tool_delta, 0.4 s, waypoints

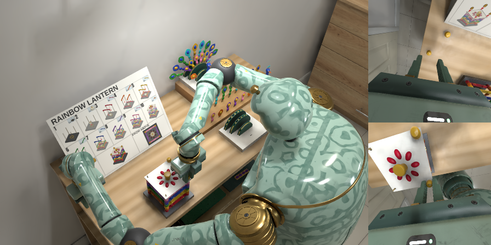R 15 1030 647, -1 100 0, 74 0 67, 15. L -310 1091 594, 0 100 0, 72 0 69, 38. Base. Camera 1166, 0 76 65, 100 0 0

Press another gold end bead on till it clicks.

R499500502500500500515 L500500500 B500500500
